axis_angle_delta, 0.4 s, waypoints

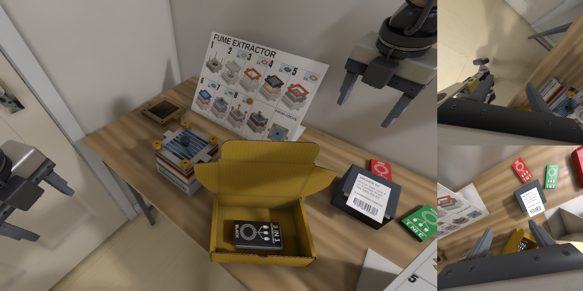R 430 -295 291, 10 -13 -99, -81 -58 0, 76. L 288 276 203, 11 0 -99, 93 -34 10, 69. Base. Head -2 47. Camera 120 -3 532, 68 -3 -73, -4 -100 0

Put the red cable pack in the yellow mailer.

right position: 1.1 -13.3 -6.2; rotation: -0.01 -0.01 1.00 17.6
left position: 0.0 0.0 0.0; gripper: 7.0
base: 0.0 0.0 0.0
